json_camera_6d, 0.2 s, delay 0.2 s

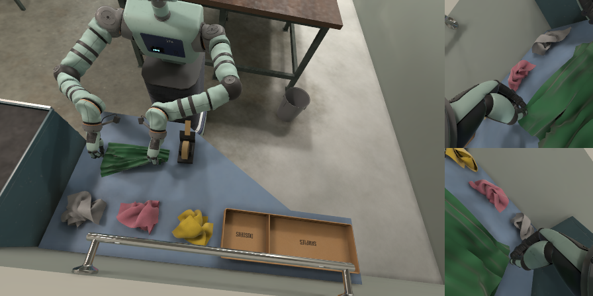R -494 25 823, -13 51 85, -11 85 -52, 0, tips 12 37 104, 18 44 106, 3 42 105. L -279 48 838, -12 52 85, 10 -84 53, 0, tips 14 -37 103, 18 -47 105, 3 -44 104. Base. Camera 875, 11 -43 -90
{"right": {"position": [-0.494, 0.025, 0.823], "rotation": [0.985, 0.161, 0.054, -0.110, 0.847, -0.519], "gripper": 0.000, "thumb": [0.012, 0.037, 0.104], "index": [0.018, 0.044, 0.106], "middle": [0.003, 0.042, 0.105]}, "left": {"position": [-0.279, 0.048, 0.838], "rotation": [-0.987, -0.151, -0.051, 0.102, -0.843, 0.528], "gripper": 0.000, "thumb": [0.014, -0.037, 0.103], "index": [0.018, -0.047, 0.105], "middle": [0.003, -0.044, 0.104]}, "base": [0.000, 0.000, 0.000]}

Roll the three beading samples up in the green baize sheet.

{"right": {"position": [-0.489, 0.040, 0.811], "rotation": [0.986, 0.156, 0.055, -0.112, 0.872, -0.477], "gripper": 0.008, "thumb": [0.012, 0.029, 0.104], "index": [0.018, 0.050, 0.106], "middle": [0.003, 0.050, 0.105]}, "left": {"position": [-0.279, 0.021, 0.835], "rotation": [-0.990, -0.138, -0.025, 0.101, -0.823, 0.559], "gripper": 0.000, "thumb": [0.014, -0.044, 0.100], "index": [0.017, -0.041, 0.102], "middle": [0.003, -0.044, 0.103]}, "base": [0.000, 0.000, 0.000]}
